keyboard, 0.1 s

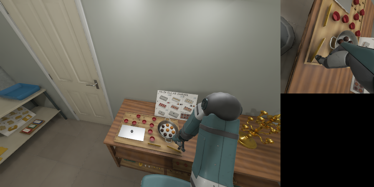R 329 804 333, 54 83 -17, -58 51 64, 0, tips 51 48 117, 21 47 121, 6 40 64. Base. Camera 890, 0 63 78, 100 0 0

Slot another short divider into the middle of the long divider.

> a2 f6 s1
